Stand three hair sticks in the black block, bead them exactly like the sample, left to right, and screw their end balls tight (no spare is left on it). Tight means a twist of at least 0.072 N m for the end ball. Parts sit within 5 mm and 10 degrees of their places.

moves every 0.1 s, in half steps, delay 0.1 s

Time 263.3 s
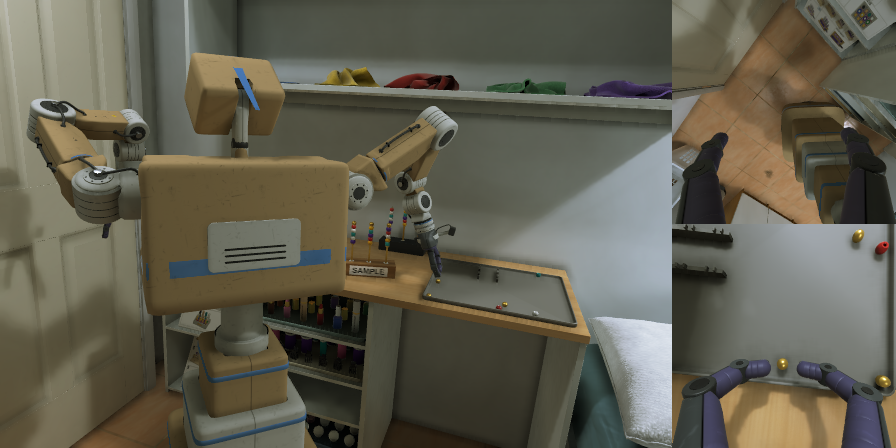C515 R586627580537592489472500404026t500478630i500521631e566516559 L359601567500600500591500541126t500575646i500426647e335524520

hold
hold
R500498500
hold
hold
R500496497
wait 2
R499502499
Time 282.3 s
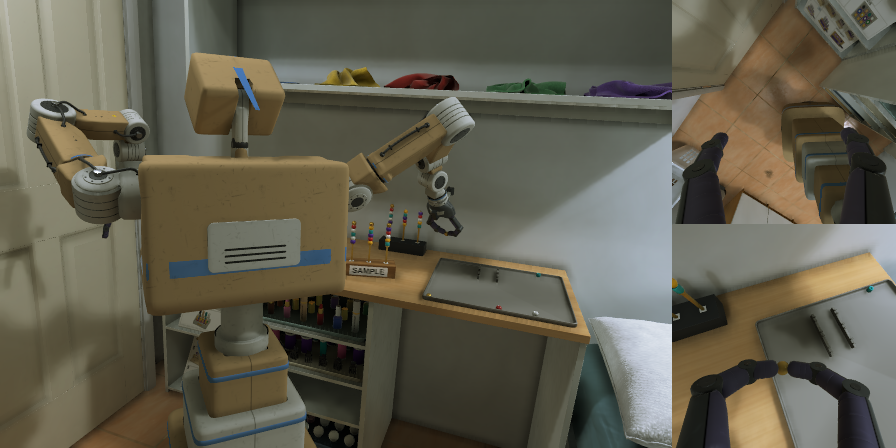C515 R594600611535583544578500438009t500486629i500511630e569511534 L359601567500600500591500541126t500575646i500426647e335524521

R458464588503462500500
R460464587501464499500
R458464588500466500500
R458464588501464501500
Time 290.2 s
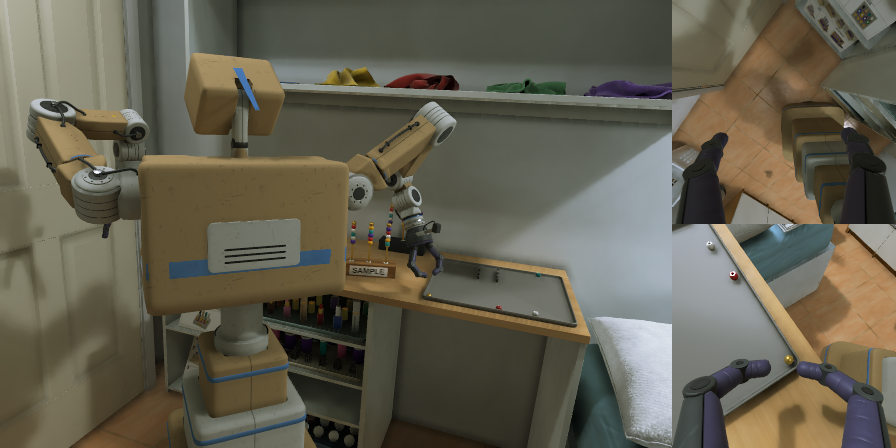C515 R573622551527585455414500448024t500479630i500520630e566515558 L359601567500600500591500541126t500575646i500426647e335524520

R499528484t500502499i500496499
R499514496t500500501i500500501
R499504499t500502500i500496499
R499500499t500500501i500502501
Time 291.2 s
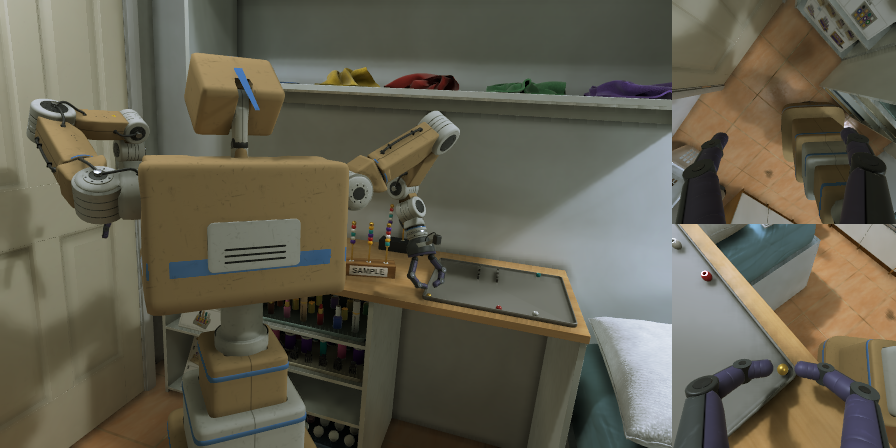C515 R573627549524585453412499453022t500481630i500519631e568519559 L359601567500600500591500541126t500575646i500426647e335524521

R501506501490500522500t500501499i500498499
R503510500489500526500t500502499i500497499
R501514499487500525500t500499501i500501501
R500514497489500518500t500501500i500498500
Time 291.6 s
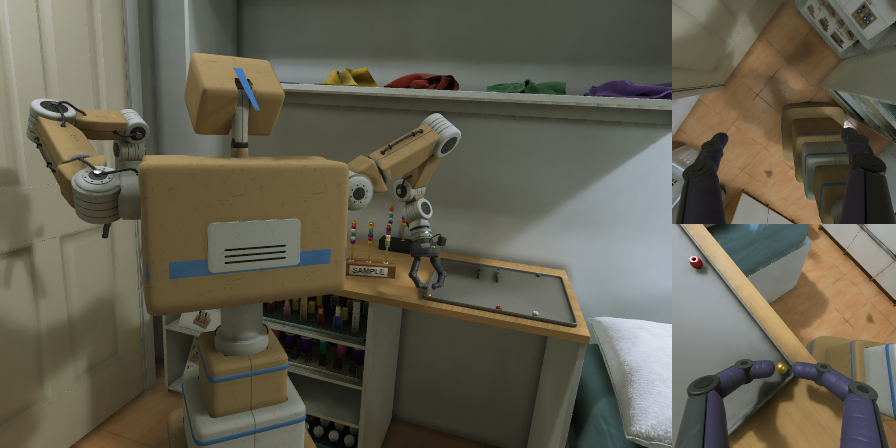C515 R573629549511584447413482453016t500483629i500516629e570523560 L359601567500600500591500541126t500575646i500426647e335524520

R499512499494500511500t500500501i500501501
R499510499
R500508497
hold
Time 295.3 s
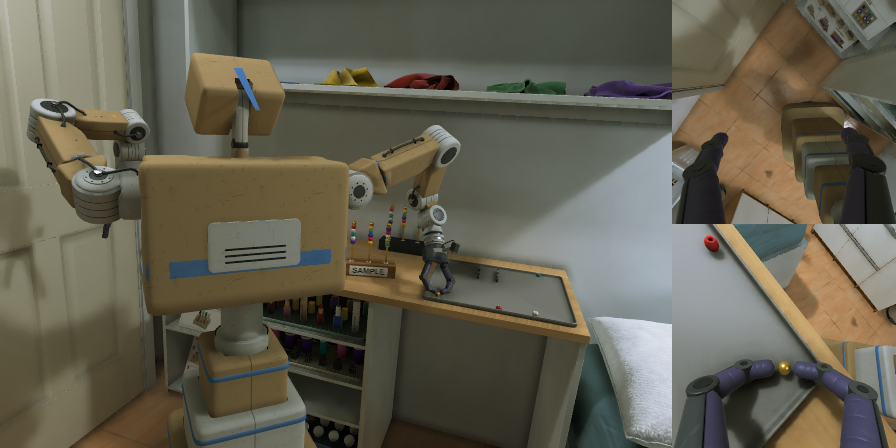C515 R580633554505582443415474454021t500481630i500518631e571528564 L359601567500600500591500541126t500575646i500426647e335524520

R500498497501500499500
R497498497506500489500
R496498496513500478500
R496498496514500471500
R497498497513500472500
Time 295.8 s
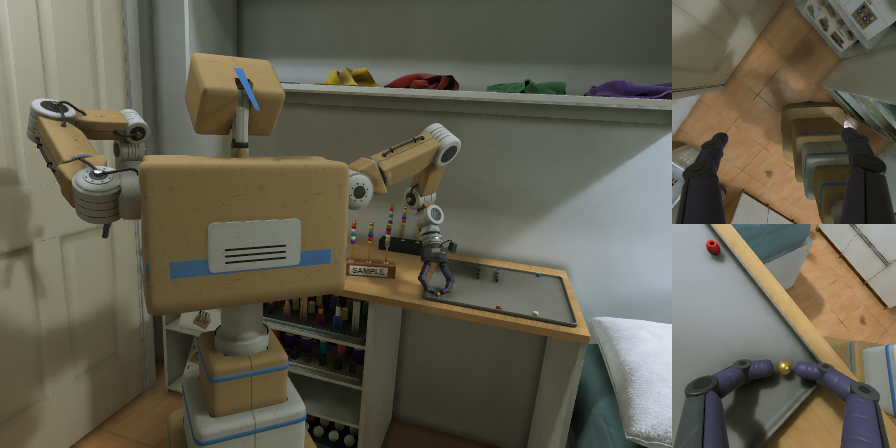C515 R580633553514584448413485453021t500481630i500519631e570526562 L359601567500600500591500541126t500575646i500426647e335524520

R499498499511500479500
R499498499506500489500
hold
hold
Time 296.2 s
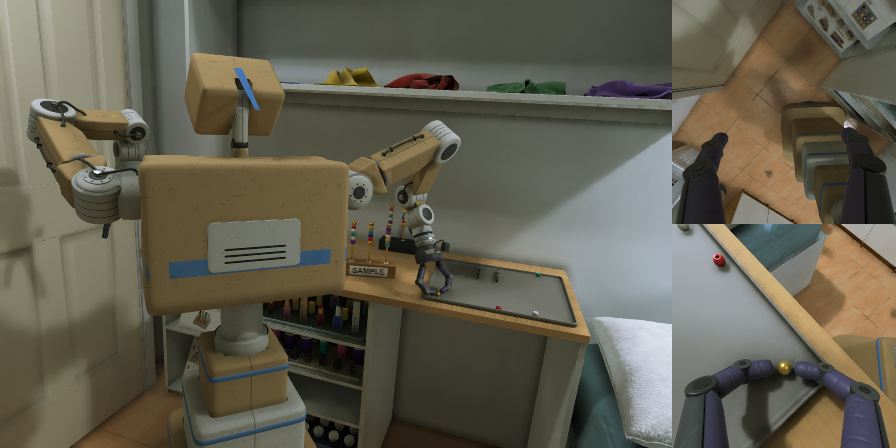C515 R580633554524585453412499453021t500481630i500519631e570525562 L359601567500600500591500541126t500575646i500426647e335524521

hold
R499498496
R499500496
hold
R497500497
R497498497501500499500t500506500i500495500
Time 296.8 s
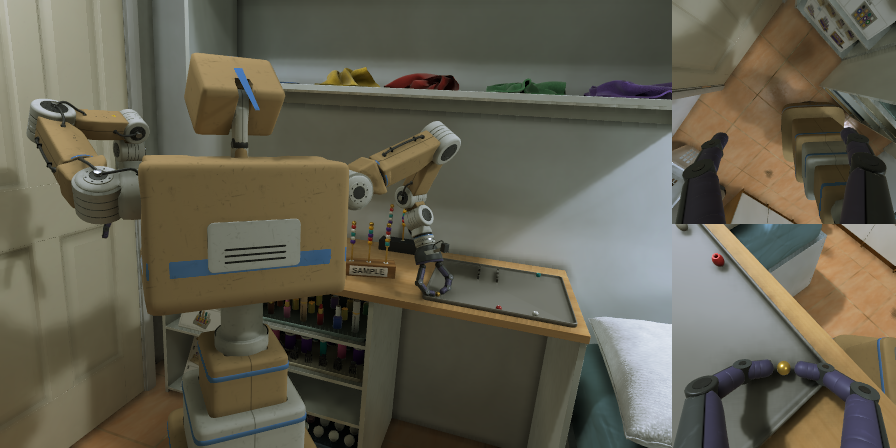C515 R580634553524585453412499453021t500481630i500519631e570526562 L359601567500600500591500541126t500575646i500426647e335524520

hold
Rt500506500i500495500
R500498497i500495500
Rt500498499i500499499
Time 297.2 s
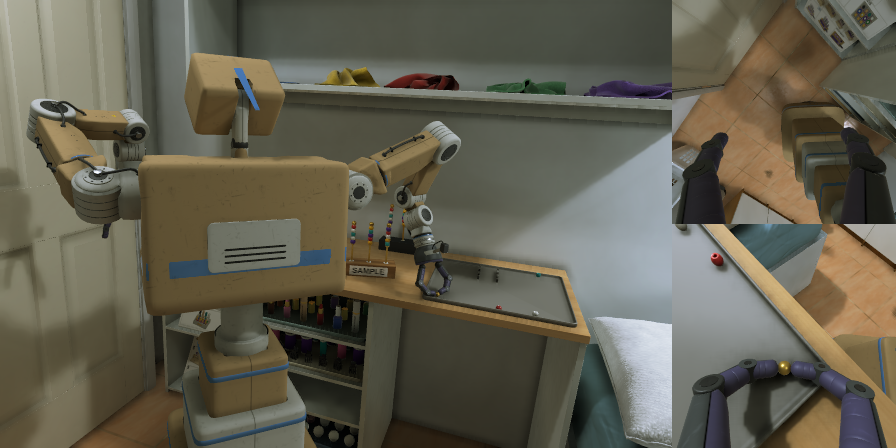C515 R580634553525585454412500453011t500487630i500514631e570526562 L359601567500600500591500541126t500575646i500426647e335524520

Rt500500499i500496498
Rt500502497i500494496
Rt500504498i500493497
Rt500505498
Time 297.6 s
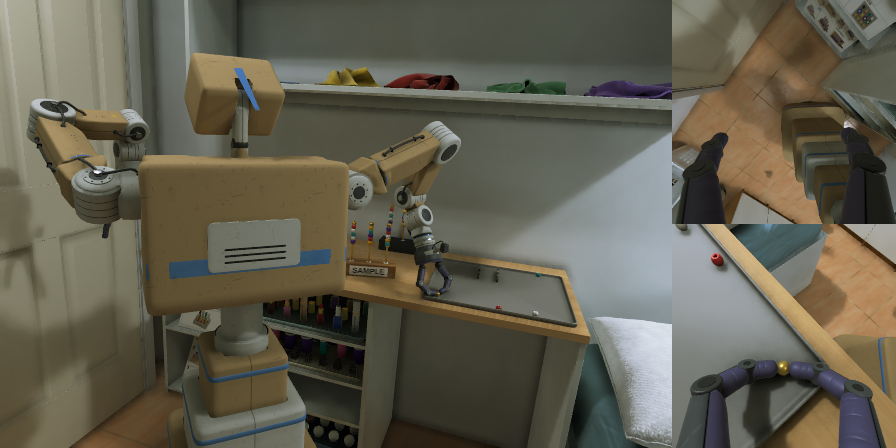C515 R580634553525585454412500453010t500486629i500512629e570526562 L359601567500600500591500541126t500575646i500426647e335524520

hold
Ri500494497
hold
Rt500503499i500495498
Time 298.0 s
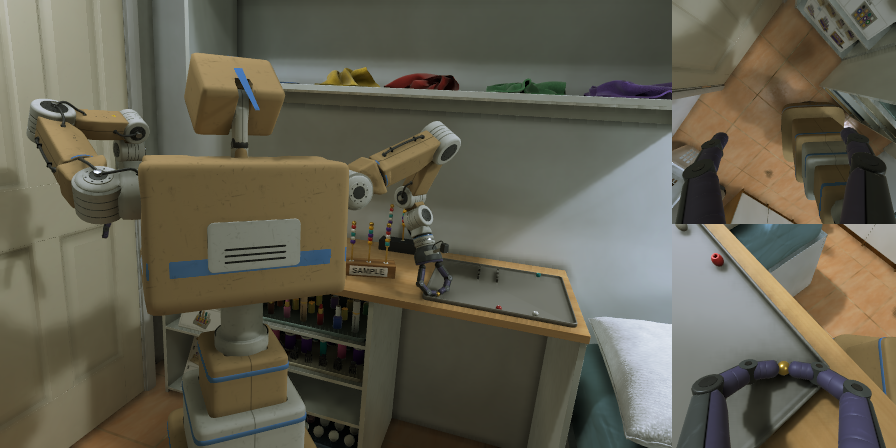C515 R580634553525585454412500453009t500487629i500512630e570526562 L359601567500600500591500541126t500575646i500426647e335524520

Rt500501500i500497499
R500496497
R500492497
R499486499t500502499
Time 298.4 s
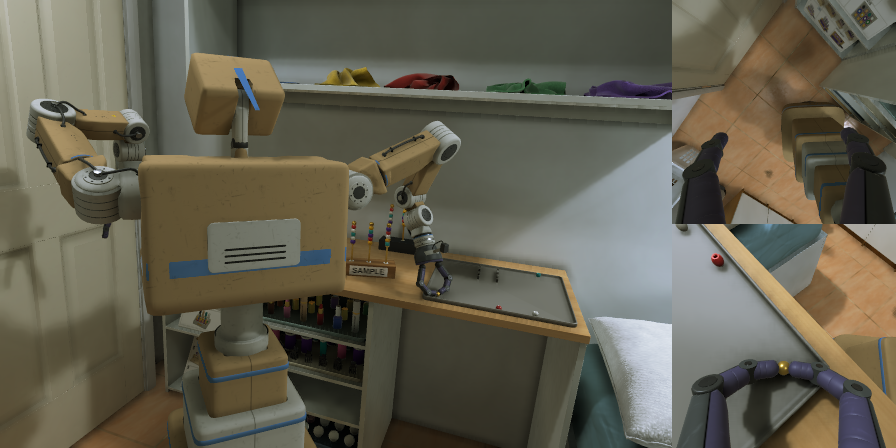C515 R580633553525585454412500453010t500486630i500512630e570525562 L359601567500600500591500541126t500575646i500426647e335524520

R499480499
R499472499
R500464506500498500500
R500452533500484500500
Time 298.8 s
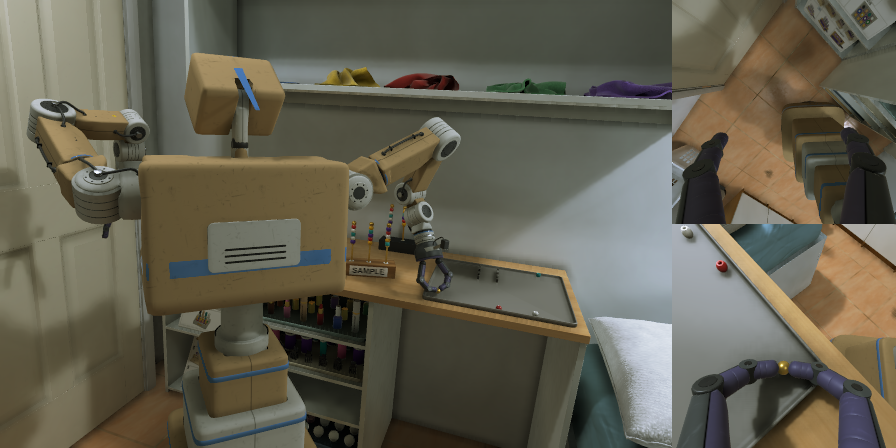C515 R580629554525585454412500453009t500486630i500512630e569521560 L359601567500600500591500541126t500575646i500426647e335524520

R501446561500466500500
R502446584500454500500t500503499
R502452595500452500500i500496498e461478537
R501454601500450500500t500504498i500495497e454474541
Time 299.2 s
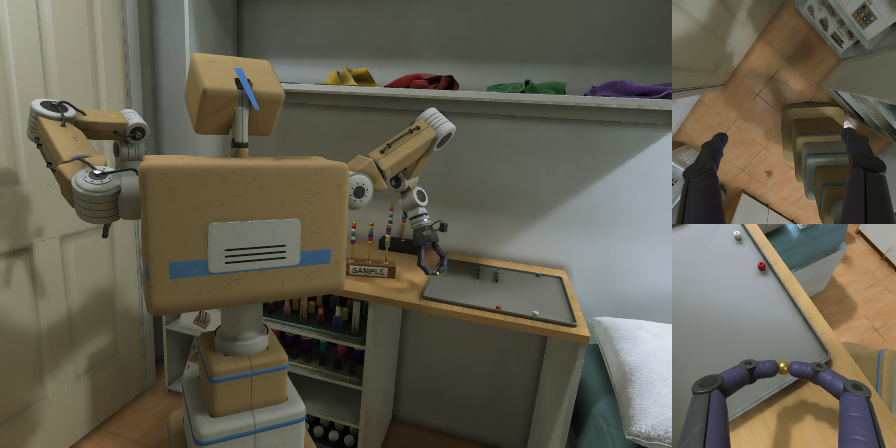C515 R580619568535585462427500432009t500487630i500512630e563515564 L359601567500600500591500541126t500575646i500426647e335524521

R501454601500448500500i500494497
R500454599500448500500t500504498i500493497
R501456598501448499500i500492496
R503454599501448499500
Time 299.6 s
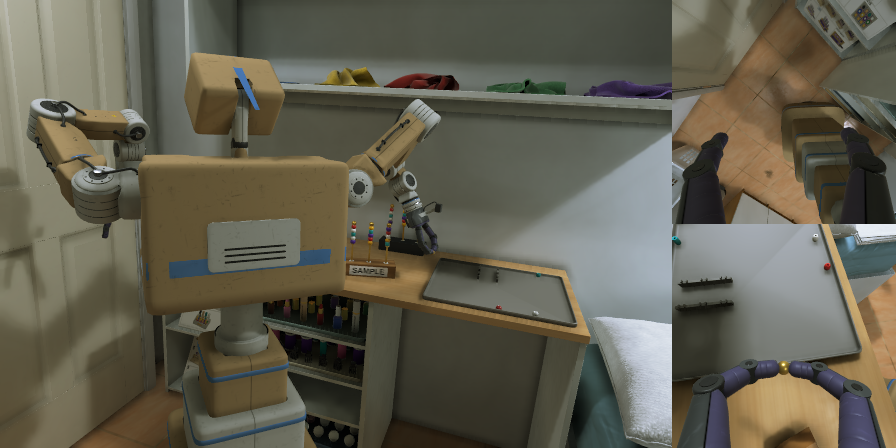C515 R581610590547585476456499410009t500487630i500512630e554511570 L359601567500600500591500541126t500575646i500426647e335524520

R503452602503448500500t500505497
R501454601501448501500
R501454601501448499500e488500511
R501454601501450499500e495508512
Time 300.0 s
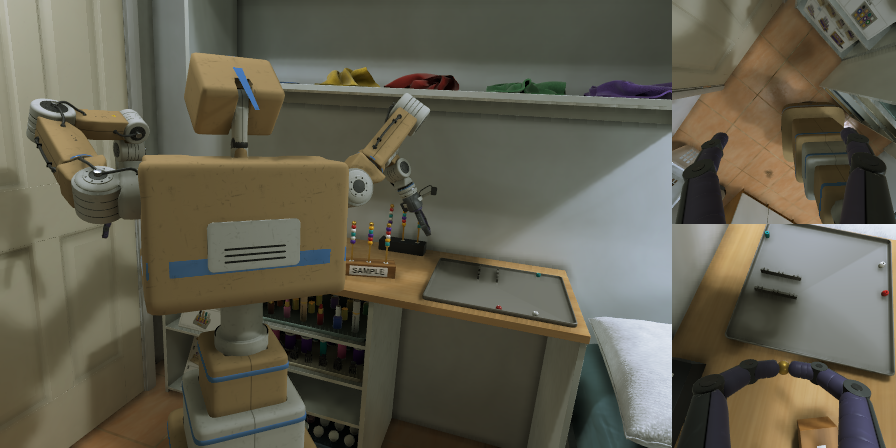C515 R582601613552585495492499400009t500487630i500512630e549508573 L359601567500600500591500541126t500575646i500426647e335524520

R503454602501452499500e496512517
R503454602503454500500e492512521
R501456601503454500500e487510522
R502464595501448499500
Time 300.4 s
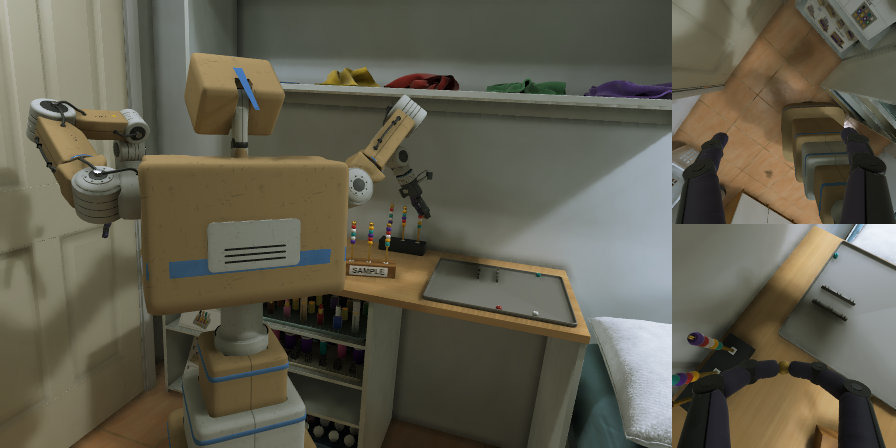C515 R582592635550586513526499404009t500487630i500512630e547510576 L359601567500600500591500541126t500575646i500426647e335524520

R502472587501444499500
R502484565503458500500
R502492541503476500500
R499500520503490500500
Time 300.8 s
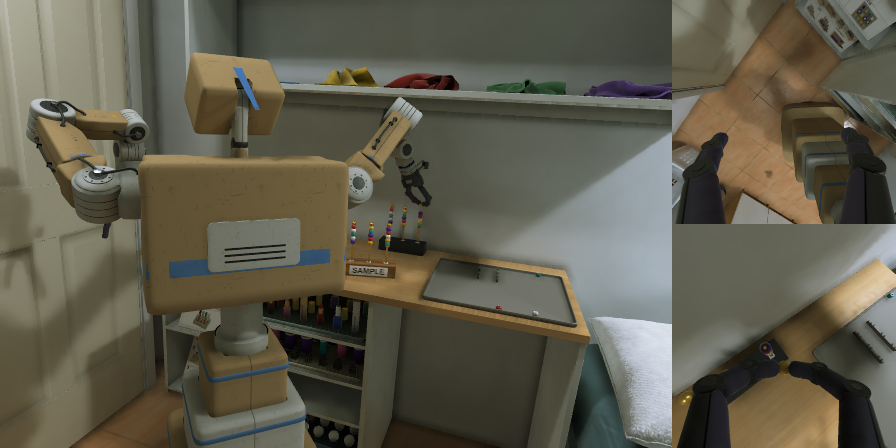C515 R582588652544586528555499417009t500487630i500512630e546512579 L359601567500600500591500541126t500575646i500426647e335524520

R498502507
R500504500501498499500
R500502497
R499502496
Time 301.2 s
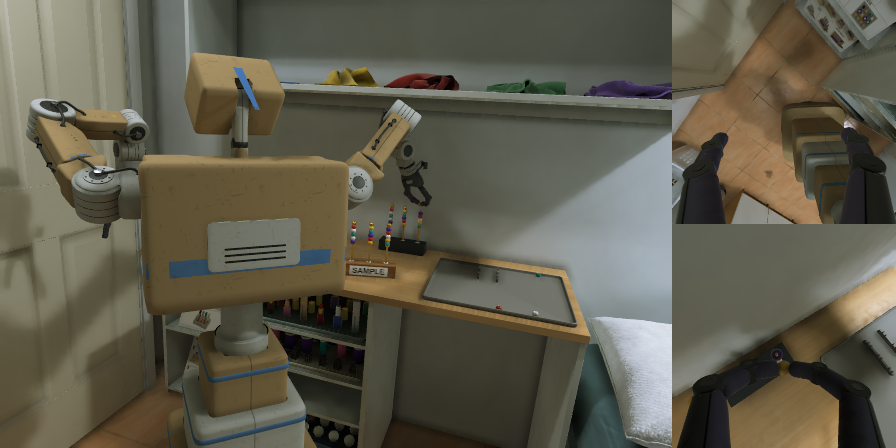C515 R582589654543585530558499419009t500487630i500512630e546513580 L359601567500600500591500541126t500575646i500426647e335524520

hold
hold
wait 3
R499494496
hold
